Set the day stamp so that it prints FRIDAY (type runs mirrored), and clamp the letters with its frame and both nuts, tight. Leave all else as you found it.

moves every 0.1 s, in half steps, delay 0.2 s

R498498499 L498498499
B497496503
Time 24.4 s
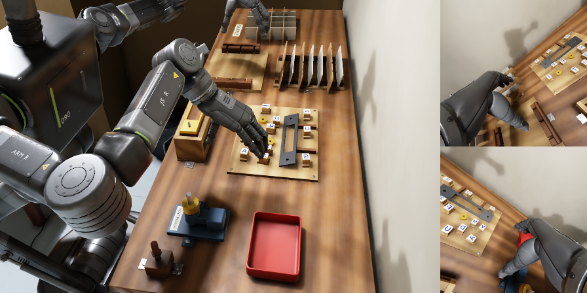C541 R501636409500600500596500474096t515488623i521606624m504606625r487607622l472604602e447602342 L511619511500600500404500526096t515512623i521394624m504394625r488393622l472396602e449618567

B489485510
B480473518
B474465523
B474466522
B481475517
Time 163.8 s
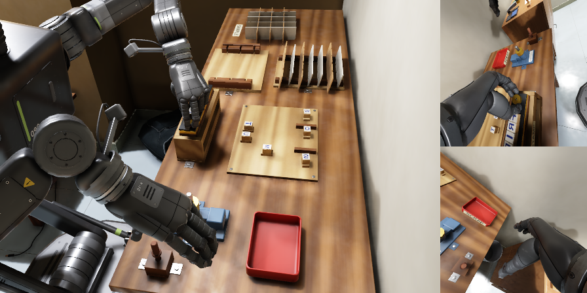C541 R475622337500600500598500481096t515488623i521606624m504606625r487607622l472604602e392602298 L473641438500600500449500586023t515473624i524435625m507435625r490459557l478459552e452588537

L500498500500396500500r500500502l500500502
L500496500500388500500r500500502l500501503
L499498502500382500500r500500502e544458379
L499498502502380501500r500500502
L499498502502380501500r500500502l501500501e521454375
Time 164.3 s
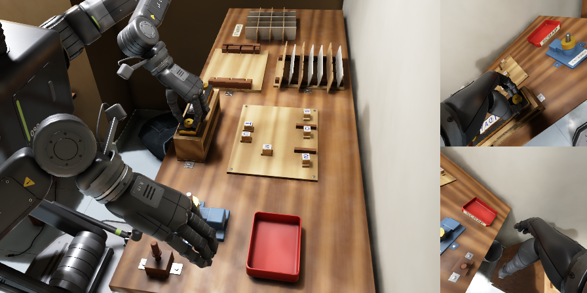C541 R475622337500600500598500481096t515488623i521606624m504606625r487607622l472604602e392602298 L473641439500600499403500524023t515473624i524434625m507434625r490460561l478460556e459579523

L497498500502380501500r500500502l501500501e499434381
L496498502503378500500r500500502e479420383
L496498502502380501500r500500502e470432396
L497496503500382500500e482466424
L497500503500386500500e478472431
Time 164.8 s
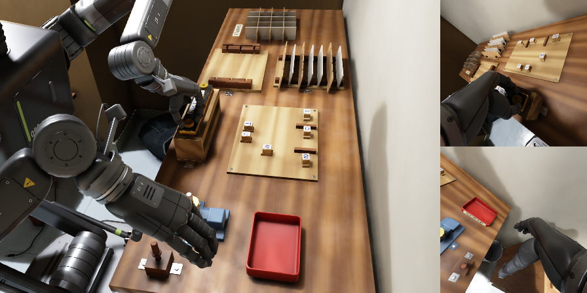C541 R475622337500600500598500481096t515488623i521606624m504606625r487607622l472604602e392602298 L473641439500600500438500422023t514473625i524434625m507434625r490460564l479461559e459562488

L496502505500394503500i500499500e446442410
L496500502500404500500t501497500i500502500m500501501r500500501l500500501e422426393
L498496499498426499500t501499500i500505500m500504500e434448413
L499498502498454499500m500505500e464480446
L501500506499480502500i500503500m500506500
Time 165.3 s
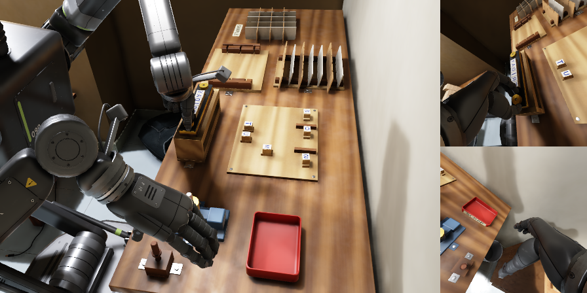C541 R475622337500600500598500481096t515488623i521606624m504606625r487607622l472604602e392602298 L472642439500600501525500403022t514472625i524435625m507435625r490460566l479461559e446549467

L499500504499500502500t500496499m500501499
L497500503500542503500t501489498i499503499m499502499r500500498l500500498e516506525
L497500503500586500500t502484496i499505498m499504497r500500497e533516558
L497500503500614500500t501485496l501500497e546528583
L499498504498622499500t500485496i499507498m500505498r500500497e542532588
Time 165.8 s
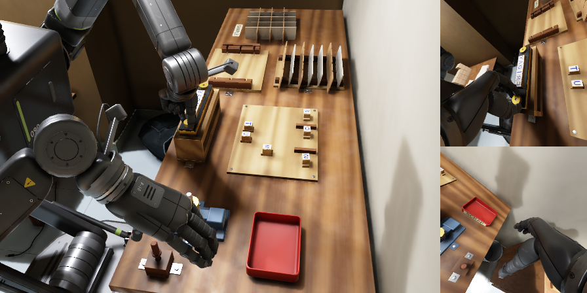C541 R475622337500600500598500481096t515488623i521606624m504606625r487607622l472604602e392602298 L473642439499600500521500402018t515471625i524438626m506438625r490460565l479461559e447550470

L500498503500622500500r500500497l501499497e538534590
L500498503498622499500r500500497e524528588
L500498500498620499500r500500497l500500498
L500498500498622499500t499488496i499507498m500504498r500500497l500500498
L498498499500622500500t499486496m500505498l500500498e488518614
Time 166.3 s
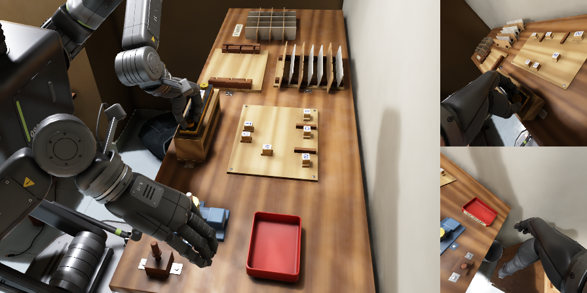C541 R475622337500600500598500481096t515488623i521606624m504606625r487607622l472604602e392602298 L473642439499600500433500426017t516470624i524438626m506439625r490460561l479460555e455556488

L497498500500622500500r500499498l500499498
L497498500498618499500l500499498e476542625
L499498502498614499500t501489497i499506498m500505498r499499499
L499498502498604499500t501491497i499505498r499499499l500499499
L499498502498590499500t501489497i499506498e476540568
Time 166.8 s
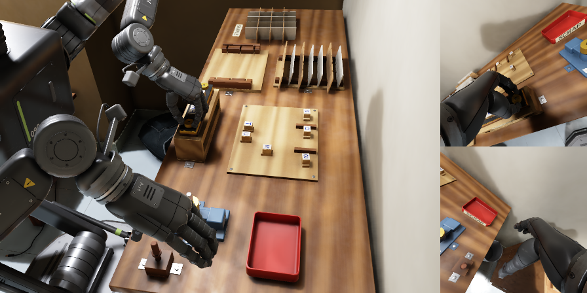C541 R475622337500600500598500481096t515488623i521606624m504606625r487607622l472604602e392602298 L473642438499600500405499531017t514470624i524438626m506438625r491459557l479459552e451565523

L497498500500582500500r500499499
L497496500500578500500t500491498i499505499m500504499r500498499
L497496500498576499500e508562532
L497498500498576499500e521588528
L497498500500578500500t500490497e533602514
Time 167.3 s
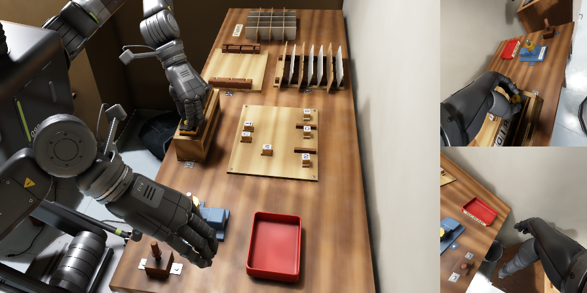C541 R475622337500600500598500481096t515488623i521606624m504606625r487607622l472604602e392602298 L473642439499600501446499584017t515470624i524438625m506438625r490458556l478458551e447572534

L497498500500586500500e539604493
L497498500500596500500e545598472
L496498502498606499500
L496498499498612499500t500491498i500504499m500503499
L496498499500582500500t500497499i500502499m500501499
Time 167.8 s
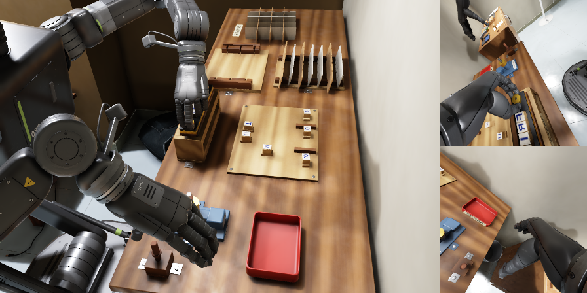C541 R475622337500600500598500481096t515488623i521606624m504606625r487607622l472604602e392602298 L473642439500600500524500597018t514471624i523438626m506438625r490457556l478458551e458599533

L497498500500540500500t500501500i500499500m500499500
Li500498500
Lt500501500i500497500m500497500
Lt500501500
Lm500498500
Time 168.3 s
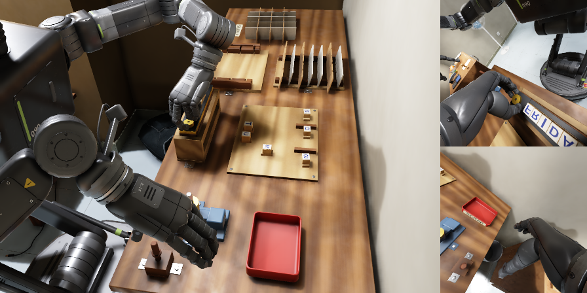C541 R475622337500600500598500481096t515488623i521606624m504606625r487607622l472604602e392602298 L473642439499600500565501576021t514473624i524437625m506437625r490457556l478458551e462601525

hold
hold
L499496502500454500500
L499494502500410500500e461478558
L497494503500392500500
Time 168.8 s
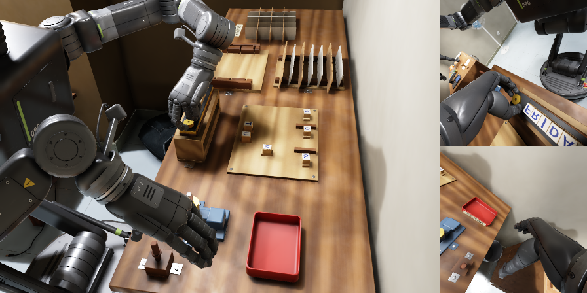C541 R475622337500600500598500481096t515488623i521606624m504606625r487607622l472604602e392602298 L473642438500600500564500577024t514474624i524435625m506435625r490457556l478458551e461601527

L496496502498400499500t500499500i500498500m500499500r500502502l500501502e457460550
L497498500498404499500i500499500r500501504l501502503
L500496500498410499500r500502507l501502506
L500498500499410502500e490466500
L499498502499412502500r500500504l500500503e498458486
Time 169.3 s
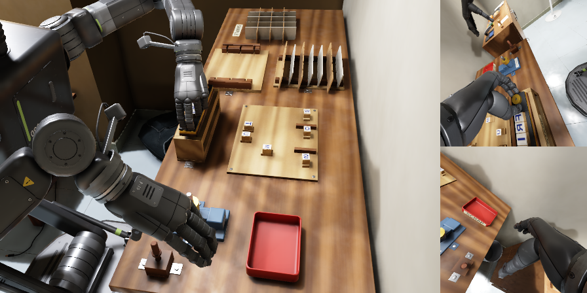C541 R475622337500600500598500481096t515488623i521606624m504606625r487607622l472604602e392602298 L473641439500600500482500598024t514473624i524434625m506434625r490458559l478460553e452592539

L497498500500412500500t501500500r500500502l500500502
L499496502500408500500r500500502l500500502e522458454
L500496500500400500500
L500498500500392500500r500500502e541450407
L500498500500384500500r500501501
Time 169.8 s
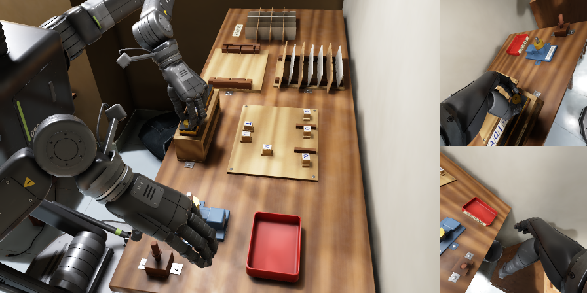C541 R475622337500600500598500481096t515488623i521606624m504606625r487607622l472604602e392602298 L473641439499600500418500557024t515473624i524434625m506434625r490459565l479461559e455582530

L499498502501380498500
L499496502503380500500e534470376
L496500502502382501500e510450377
L496500502502380501500e485424382
L496498502502378501500e468418390
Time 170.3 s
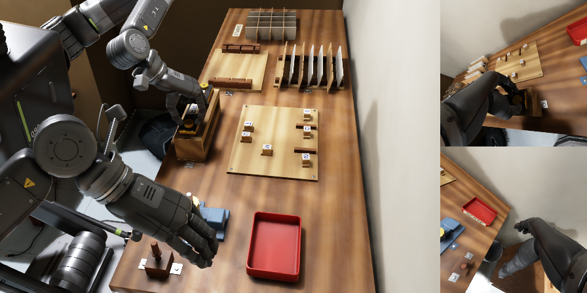C541 R475622337500600500598500481096t515488623i521606624m504606625r487607622l472604602e392602298 L473641439500600500407500462024t515473624i524434625m506434625r490460566l479460559e463572502

L497496503500380500500e475450410
L497498503500382500500e487480433
L497502503502392501500e463458424
L497502503500402503500e431430401
L497498500498418499500t500498500i500505500m500504500e424434403
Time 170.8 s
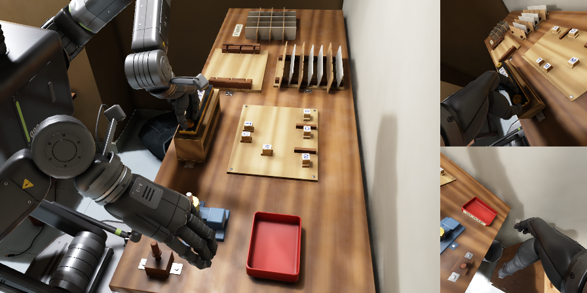C541 R475622337500600500598500481096t515488623i521606624m504606625r487607622l472604602e392602298 L473641439500600500477500403024t515473624i524434625m506434625r490460566l479460559e458560483

L497496500498442499500t500499500e450466431
L499498502498468499500i500505500m500504500e478490464
L500500503499488502500i500500499m500504500
L499500504499520502500t500496499i500502499m500501499e506502512
L497500503500566503500t501490498i499505499m500503499r500499498l500500499e525510543
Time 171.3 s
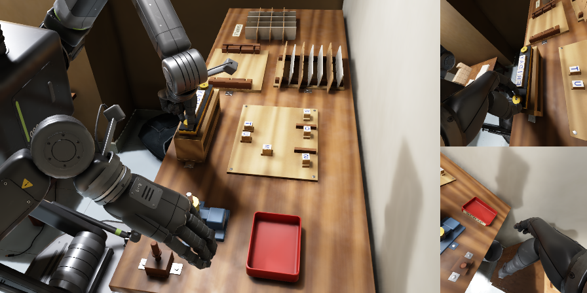C541 R475622337500600500598500481096t515488623i521606624m504606625r487607622l472604602e392602298 L473642438501600500538500407020t515473625i524437626m506437625r490460566l479460559e445549465

L497500503500604500500t501487497i499507499m500504498r500500497l501500497e542524575
L497498503500618500500t500489497i499505499e545528585
L499498502498622499500t499489497i499506498m500505498r500500497e538530587
L499498502498622499500t499487496r500500497l500500498e531532589
L499498502498624499500i499506498m500505498l500500498
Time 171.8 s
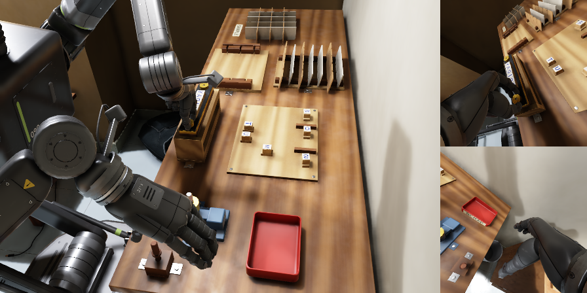C541 R475622337500600500598500481096t515488623i521606624m504606625r487607622l472604602e392602298 L473642439499600500471500404017t517471624i524439625m506438625r490460563l479460557e453553481

L499498502498622499500r500500497l500500498
L499498502498622499500l500499498
L499498502500622500500r500499497l500499498e486524620
L499498502500620500500
L497498500500616500500t499488497m500506498l500499498e475546621
